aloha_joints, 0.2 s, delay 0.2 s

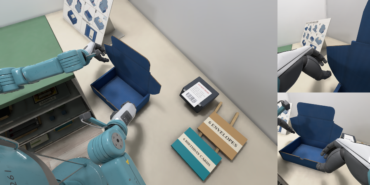R joints 43 38 -56 131 18 -76 92, 452 -58 111, 10 53 -84, 99 -17 2, 29, tips 15 25 124, 21 69 125, 4 68 125. L joints 42 22 -42 102 -11 -89 111, 614 192 104, 57 -23 -79, -47 -88 -9, 29, tips 15 -25 125, 21 -69 125, 4 -69 125. Torso joints 285. Base. Camera 315 -255 644, 40 31 -86, 64 -76 2
[0.736, 0.384, -0.732, 1.787, -0.186, -1.551, 1.932, 0.30, 0.015, -0.025, 0.125, 0.021, -0.069, 0.125, 0.004, -0.069, 0.125, 0.747, 0.656, -0.984, 2.286, 0.319, -1.327, 1.602, 0.30, 0.015, 0.025, 0.124, 0.021, 0.069, 0.125, 0.004, 0.068, 0.125, 0.285, 0.000, 0.000, 0.000]

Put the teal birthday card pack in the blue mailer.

[0.734, 0.386, -0.731, 1.790, -0.185, -1.551, 1.932, 0.31, 0.015, -0.024, 0.124, 0.021, -0.069, 0.125, 0.004, -0.068, 0.125, 0.747, 0.656, -0.985, 2.285, 0.318, -1.327, 1.602, 0.53, 0.015, 0.009, 0.126, 0.021, 0.089, 0.125, 0.004, 0.079, 0.126, 0.285, 0.000, 0.000, 0.000]
